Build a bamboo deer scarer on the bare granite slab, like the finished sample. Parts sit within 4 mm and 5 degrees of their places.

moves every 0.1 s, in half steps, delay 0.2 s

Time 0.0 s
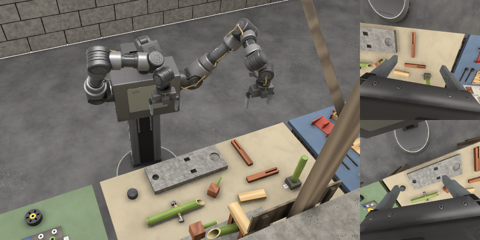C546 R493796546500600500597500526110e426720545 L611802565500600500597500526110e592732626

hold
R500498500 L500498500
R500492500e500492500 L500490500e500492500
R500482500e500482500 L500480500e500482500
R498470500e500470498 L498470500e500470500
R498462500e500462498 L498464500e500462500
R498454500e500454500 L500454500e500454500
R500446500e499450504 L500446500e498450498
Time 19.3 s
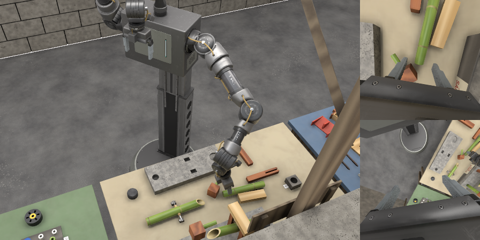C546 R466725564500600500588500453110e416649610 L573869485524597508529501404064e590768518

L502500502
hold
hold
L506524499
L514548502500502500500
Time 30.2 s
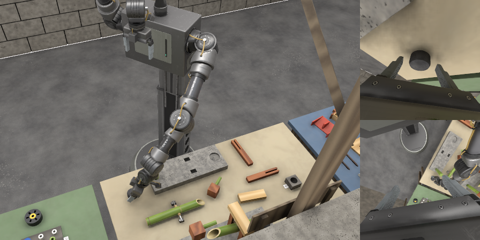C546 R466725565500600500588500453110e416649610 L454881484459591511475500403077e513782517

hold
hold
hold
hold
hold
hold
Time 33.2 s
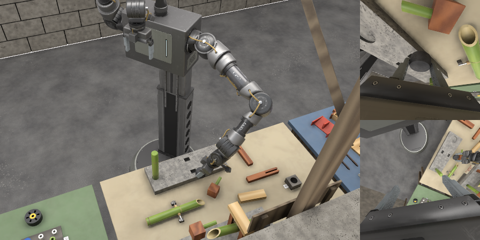C546 R466725564500600500588500453110e416649610 L542862507464591522448500414053e603758524

L568520616502510502500
L557532595
L539540565500502500500
L520538532500502500500
L506524511
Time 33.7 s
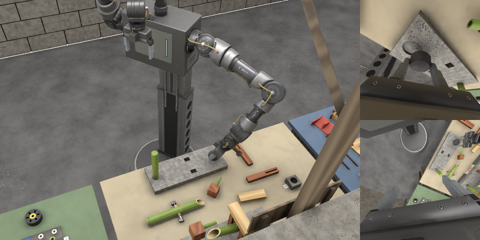C546 R466725565500600500588500453110e416649610 L560866536466590525441500419053e616752536

L500510502
hold
hold
hold
hold
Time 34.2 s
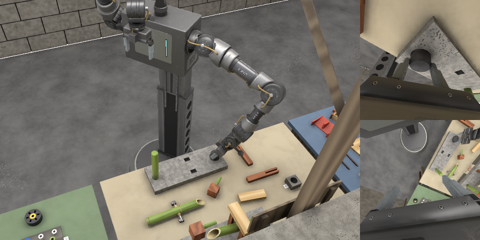C546 R466725564500600500588500453110e416649610 L563871540466590526440500420053e616755537

hold
L498500502
L496502503
L497506505
L498510502
L500512502
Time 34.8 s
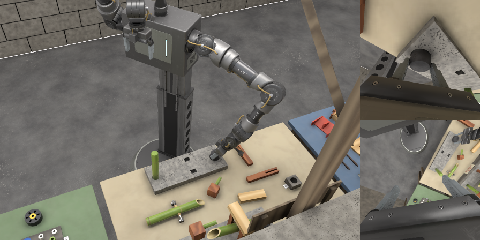C546 R466725564500600500588500453110e416649610 L562871541466590525440500420053e616755537

L500512500
L500510500
L500510500
L500508502
hold
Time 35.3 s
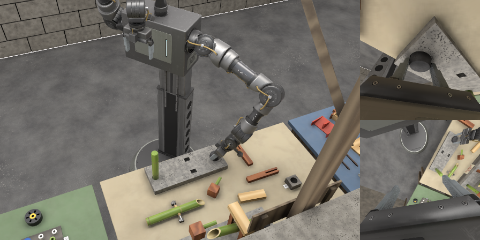C546 R466725564500600500588500453110e416649610 L562874541466590525440500420053e615757536

hold
hold
L500498500
hold
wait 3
L500500500500500500521
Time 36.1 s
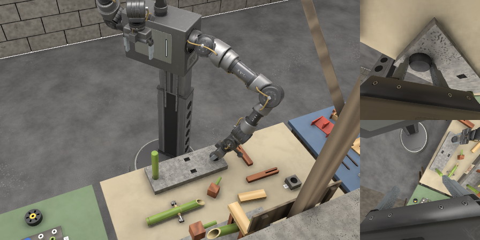C546 R466725564500600500588500453110e416649610 L562875541466590525440500420053e615758536

hold
hold
hold
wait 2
L502490498
L509472493
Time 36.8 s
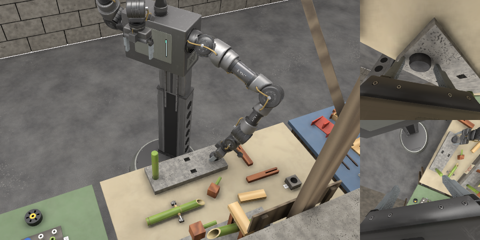C546 R466725564500600500588500453110e416649610 L562875541466590525440500420074e615758536

L523454479500504498500
L539448458497512496500
L552454436491528491500
L564472419484550484500
L570486404475570481486
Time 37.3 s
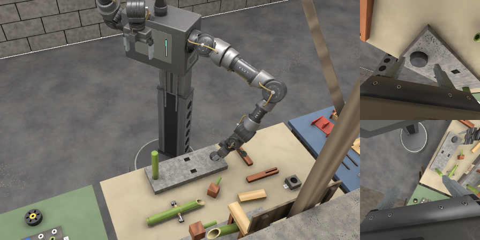C546 R466725565500600500588500453110e416649610 L567867536469591526437500423074e617752537

L571498397471580480500
L573504397467582482500
L575506401464582487500
L583506412461582493500
L595508428461582497500
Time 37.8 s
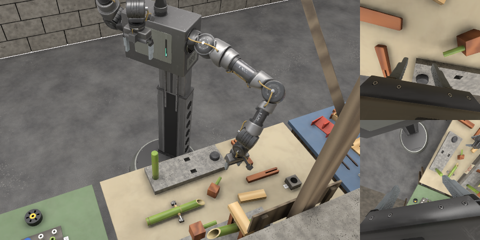C546 R466725564500600500588500453110e416649610 L584865513494599516405499470060e615750533

L603508454462582501500
L608506481461584507500
L606504508461584513500
L601502531464584519500
L593502546467580523500
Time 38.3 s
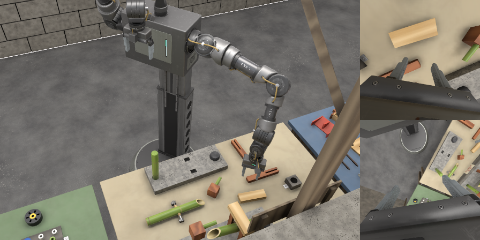C546 R466725564500600500588500453110e416649610 L606866501494599488407499536060e620745539

L590504554471580524500
L576506556475572524500
L559512548485556520500
L546516540490538516500
L534520530494528513500
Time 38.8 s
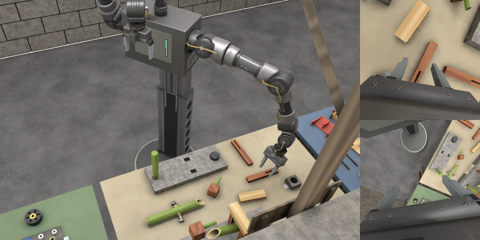C546 R466725565500600500588500453110e416649610 L627867511465591478446500584060e624746546

L524524527495522509500e483620553
L511534521497516506500e480616559
L502532512e482582547
Le491540525
hold
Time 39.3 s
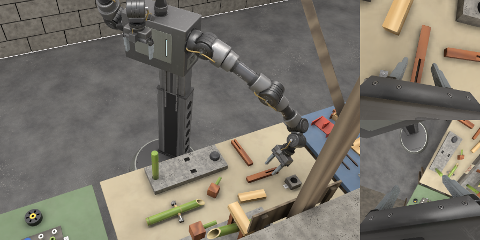C546 R466725565500600500588500453110e416649610 L634873518453587483465499594060e621771555

hold
L500500498
hold
hold
L487518496
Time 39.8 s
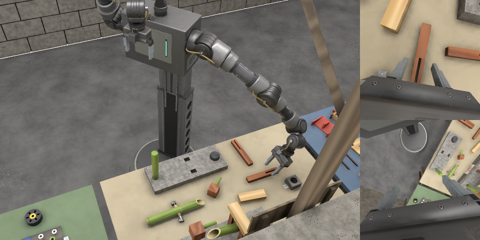C546 R466725564500600500588500453110e416649610 L634875518453587482465500594060e619776558

L477536491
L470546488
L478540489500500498460
L487526494500500498460
L494512497500500500460
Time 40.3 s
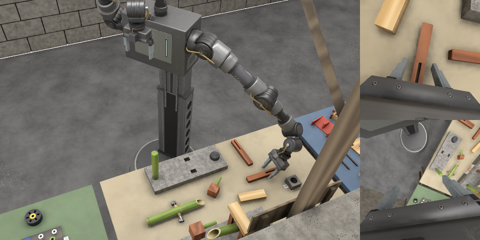C546 R466725564500600500588500453110e416649610 L630881517453587482465500594060e616781558

L498502500500500500471
hold
hold
L500500500
hold
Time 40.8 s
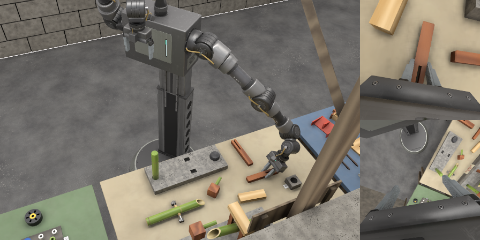C546 R466725565500600500588500453110e416649610 L629883516454587482465500593029e614784558

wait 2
L498480498
L494458497
L489448495502496498500
L490452499503492494500
L490456503503488492500e513382432
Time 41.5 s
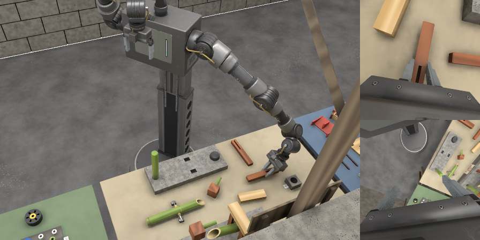C546 R466725565500600500588500453110e416649610 L628878515454587482464500593029e617775552

L493456507505490489500e520388457
L487460510505490491500e526400484
L485462508505490491500e527406502
L475464509508484487500e536408527
L461464507512478482500e538412539
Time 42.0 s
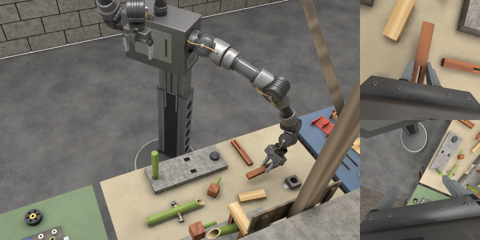C546 R466725564500600500588500453110e416649610 L626870516462590481457501590029e620754542

L449460511517474477500
L443458512519470475500
L424456517528460470500
L400454524538448465500
L380456527545442461500
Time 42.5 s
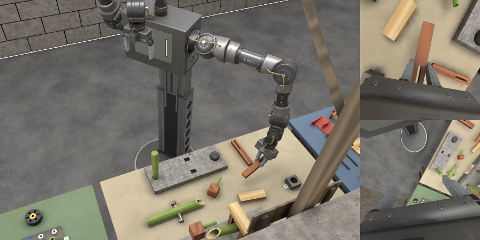C546 R466725565500600500588500453110e416649610 L616860518481597485439500579029e628735550

L375460527549440461500
L367466528556438464500
L365470531558436470500e396570373
L361474533561436475500e385558381
L353474534562436483500e378542390
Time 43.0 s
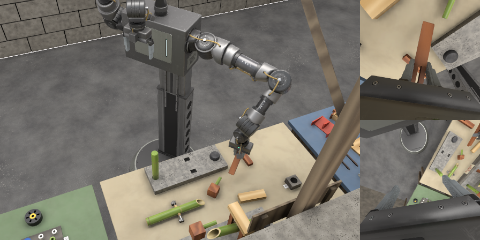C546 R466725565500600500588500453110e416649610 L587851524508598521409499542029e620740539

L348474537565436489500e378528404
L347472533564436495500e393520428
L345476529563436503500e410532450
L342482526560436510500e431550471
L358498522548450512500
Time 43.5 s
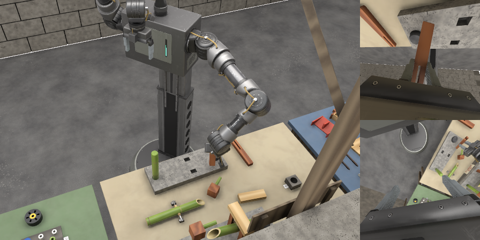C546 R466725564500600500588500453110e416649610 L553844532494574566400500492029e594749515

L379516517534464510500
L417530511519478507500
L454534506
L482526504
L494514501502498500500
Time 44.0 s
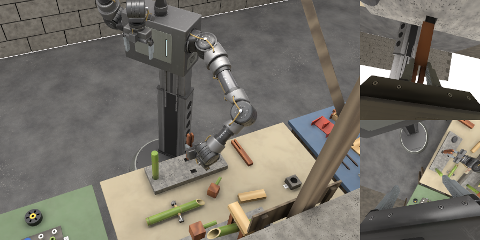C546 R466725564500600500588500453110e416649610 L526846535467551579408500461029e580761511

L498504502
hold
hold
L500502500
L500506502500500502500
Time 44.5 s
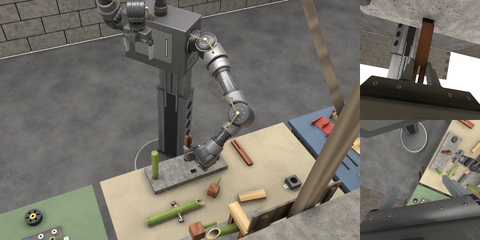C546 R466725564500600500588500453110e416649610 L524849536466550580408500460029e578764511

L501508506
L501510506
L498512502
L498514500
L500514500
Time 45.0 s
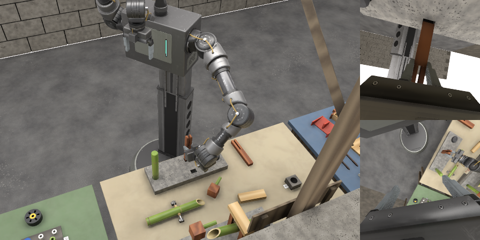C546 R466725564500600500588500453110e416649610 L524850536465549580408500460029e578765511

L500512500
L500512500
L500512500
L500514500
L500514502
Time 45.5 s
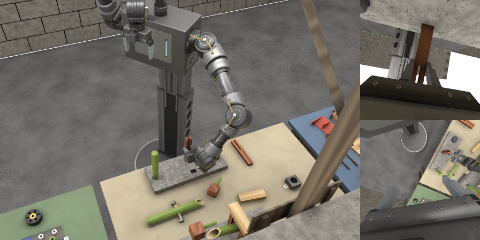C546 R466725564500600500588500453110e416649610 L524853536465549580408500460029e576767511

L500512500
L498512500
L498512500
L500512502
L500510500
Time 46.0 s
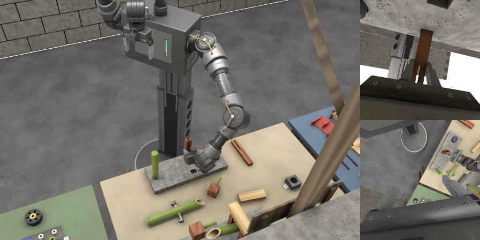C546 R466725564500600500588500453110e416649610 L524857536465549580408500460029e574769511

hold
hold
hold
hold
L500500498500500500500
hold
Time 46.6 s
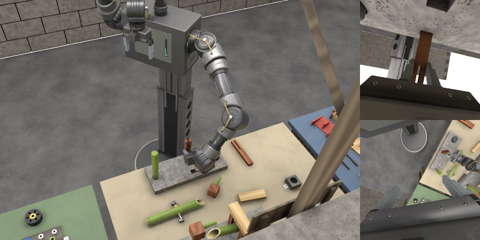C546 R466725565500600500588500453110e416649610 L524858536465549580408500460029e573770511

L500500500
hold
L500500500500500500500
hold
hold
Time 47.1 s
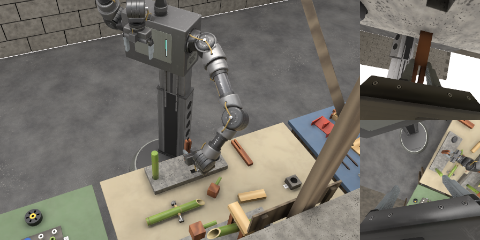C546 R466725565500600500588500453110e416649610 L524858536465549580408500460029e573770511

hold
L500500500500500500521
hold
hold
hold
L502498498
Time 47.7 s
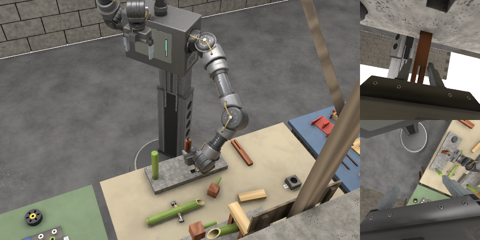C546 R466725565500600500588500453110e416649610 L524858536465549580408500460048e572770511

L508490483
L519482465498498500500
L538478452
L562480451
L595490459
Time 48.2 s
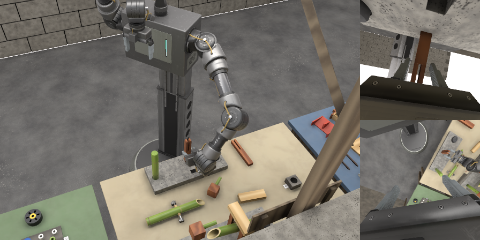C546 R466725565500600500588500453110e416649610 L526856533465549580408500460050e572769510

L621502467500500500510
L635514481
L636520489496502499500
L628528507478502489500
L617532516459500481500
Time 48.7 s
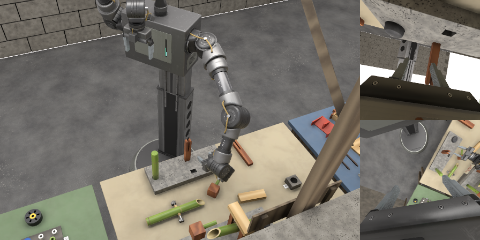C546 R466725564500600500588500453110e416649610 L548855524464549579409500459060e572765509

L601530527442500474500
L587530532433500471500
L573528545427500468500
L564526556423498466500
L552524568419498467500
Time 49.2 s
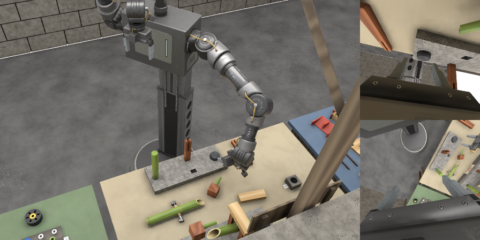C546 R466725564500600500588500453110e416649610 L575862528475577559408500460060e602755522

L538520573419498467500
L529512567433498471500
L521506554450498477500
L515504538461498483500
L509506533466500487500
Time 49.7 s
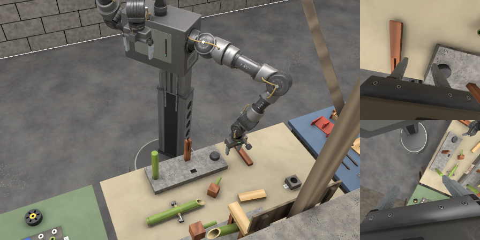C546 R466725565500600500588500453110e416649610 L587867544501600497409500458060e622744542

L509506533468500486500
L508504527474500487500
L509502521481500491500
L506504513485500494500e492552515
L504504512485500496500e493556519
